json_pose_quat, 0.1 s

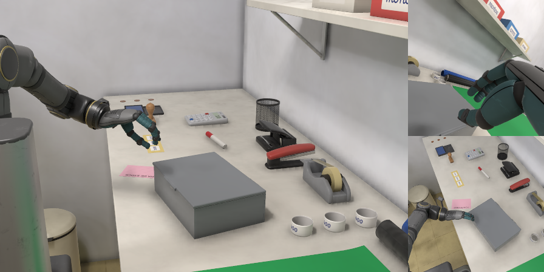R 266 -289 161, -15 -62 -77, -60 -56 57, 22, tips 13 22 105, 18 56 105, 3 57 105. Camera -710 -187 516, 92 -21 -33, -22 -97 0
{"arm": {"position": [0.266, -0.289, 0.161], "rotation": [0.337, 0.882, -0.327, 0.042], "gripper": 0.022, "thumb": [0.013, 0.022, 0.105], "index": [0.018, 0.056, 0.105], "middle": [0.003, 0.057, 0.105]}}

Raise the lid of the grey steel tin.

{"arm": {"position": [0.260, -0.290, 0.131], "rotation": [0.387, 0.886, -0.256, -0.011], "gripper": 0.023, "index": [0.018, 0.057, 0.106]}}
